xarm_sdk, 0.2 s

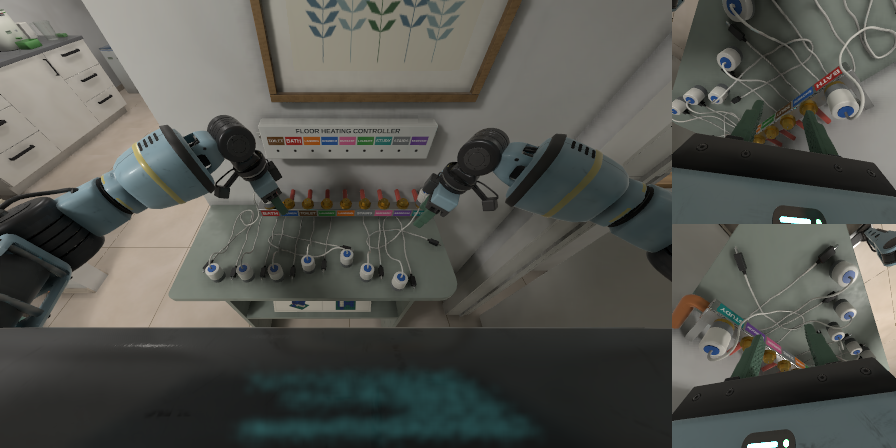R 499 -226 167, 12 23 -97, -89 45 0, 56. L 533 155 175, 13 -22 -97, 85 52 0, 56. Base. Head 0 51. Camera 106 0 605, 63 0 -77, 0 -100 0
right.set_servo_cartesian([499.0, -226.1, 167.0, -179.8, 14.8, -116.8])
right.set_gripper_position(434)
left.set_servo_cartesian([533.4, 155.1, 174.9, -179.8, 14.7, 121.5])
left.set_gripper_position(434)
base.move(0.0, 0.0, 0.0)
head.move(0.0, 50.6)

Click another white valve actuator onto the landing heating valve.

right.set_servo_cartesian([462.2, -210.8, 151.6, -180.2, 15.0, -96.9])
left.set_servo_cartesian([508.6, 134.9, 161.0, -179.8, 14.7, 102.0])
base.move(0.0, 0.1, 0.0)
head.move(0.0, 50.5)
